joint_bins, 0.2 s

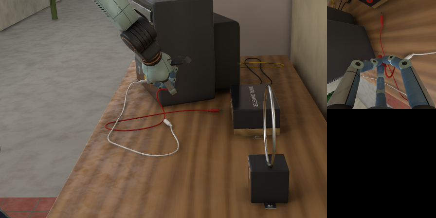R joints -12 33 103 -108 -31 -101, 528 255 112, 24 58 -77, -55 -57 -60, 4, tips 0 -7 144, 11 3 146, -11 3 146. Torso joints 252. Base. Camera 649 -1134 569, -10 93 -35, 99 8 -6

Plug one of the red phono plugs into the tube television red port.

111 113 146 98 148 172 0 128 127 128 128 128 128 129 129 127 128 128 128 128
